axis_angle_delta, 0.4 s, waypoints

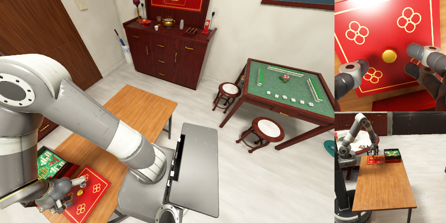R 434 196 92, 2 3 -100, 50 87 4, 53, tips 0 -45 176, 30 32 178, 0 32 178, -30 122 159. Base. Head -76 53. Camera -42 85 812, 15 -58 -80, -97 -25 0

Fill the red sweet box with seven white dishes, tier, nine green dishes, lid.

position: 0.1 -0.2 -0.5; gripper: 4.1; thumb: 0.0 0.9 0.0; index: 0.0 -0.2 0.0; middle: 0.0 -0.2 0.0; ring: 0.0 0.2 -0.2
base: 0.0 0.0 0.0
